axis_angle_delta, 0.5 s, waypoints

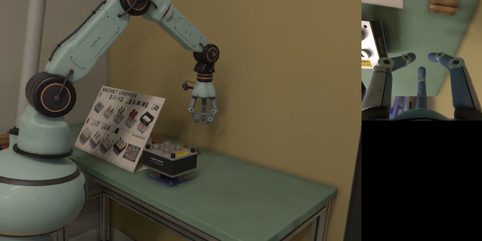R 531 94 190, 4 5 -100, 100 -5 4, 29, tips 0 -22 147, 19 11 146, -19 12 147. Base. Camera -120 -1060 472, 42 88 -22, 90 -43 5

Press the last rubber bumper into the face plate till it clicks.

position: 3.3 11.6 0.4; rotation: 0.17 -0.27 0.95 4.6; index: 0.0 0.0 0.0; middle: 0.0 0.0 0.0
base: 0.0 0.0 0.0
